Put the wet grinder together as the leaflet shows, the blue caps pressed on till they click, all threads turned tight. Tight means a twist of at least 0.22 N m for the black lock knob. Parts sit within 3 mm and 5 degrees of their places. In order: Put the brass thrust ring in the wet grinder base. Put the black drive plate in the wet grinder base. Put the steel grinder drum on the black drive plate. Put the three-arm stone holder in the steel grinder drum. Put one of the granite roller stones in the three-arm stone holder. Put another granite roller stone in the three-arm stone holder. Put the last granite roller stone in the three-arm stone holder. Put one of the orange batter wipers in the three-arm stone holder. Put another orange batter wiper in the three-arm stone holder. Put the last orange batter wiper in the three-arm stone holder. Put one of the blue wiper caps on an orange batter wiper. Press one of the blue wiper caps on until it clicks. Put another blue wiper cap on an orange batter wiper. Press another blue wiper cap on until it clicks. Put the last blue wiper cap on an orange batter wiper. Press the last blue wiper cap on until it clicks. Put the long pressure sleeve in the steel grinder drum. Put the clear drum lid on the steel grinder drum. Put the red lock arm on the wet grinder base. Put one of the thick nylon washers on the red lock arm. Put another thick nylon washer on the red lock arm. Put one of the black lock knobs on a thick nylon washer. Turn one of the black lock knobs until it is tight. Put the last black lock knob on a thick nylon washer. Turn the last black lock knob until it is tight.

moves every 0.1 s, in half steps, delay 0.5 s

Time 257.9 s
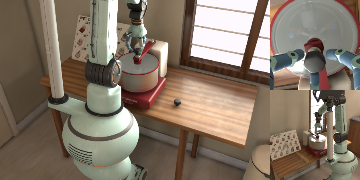C538 R500674562500600501453499588043t500471646i526515646m474515646e473559496

R500500500500388500500
R500500500500390500500t500503500i496497500m504498500
R498500499500388500500
R498500499500396500500t500503500
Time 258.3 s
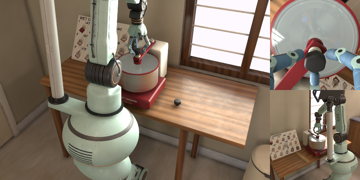C538 R500674562500600500403500522043t500471646i526515646m474515646e473559497

R501500498500436500500t500503501i496498500m504498500
R502500501500486500500t500503501i496498500m504498500
R500500500500544500500t500504500i501500500
R500502500500590500500t500504498i494496497m505497498
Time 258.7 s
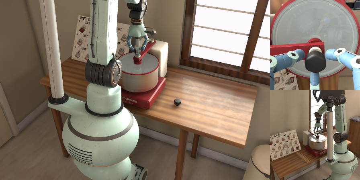C538 R500674562500600500419500441040t500472646i524514646m475514646e473559497

R500502500500610500500t500511494i483491491m514491492
R500500500500612500500t500519491i474486485m523486486
R500498500500612500500t500520490i473486484m524485485
R500498500500612500500t500519491i474486485
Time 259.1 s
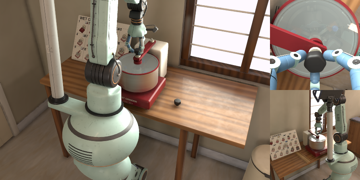C538 R500674562500600500442500418033t500475647i521513647m479512647e473559497

R500498500500612500500
R500498500500614500500
R500498500500610500500
R500498500500612500500
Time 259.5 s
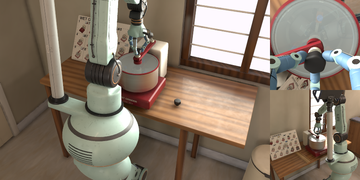C538 R500674562500600500400500497029t500477646i520511646m481511645e473559497

R500498500500612500500
R500498500500612500500
R500498500500612500500
R500498500500612500500
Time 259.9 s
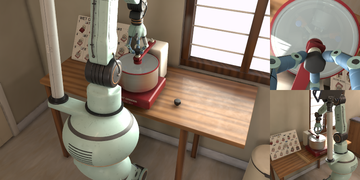C538 R500674562500600500425500566029t500477646i519511646m481511645e473559497

R498498499500612500500
R498498499500612500500
R500498500500612500500
R498498499500612500500
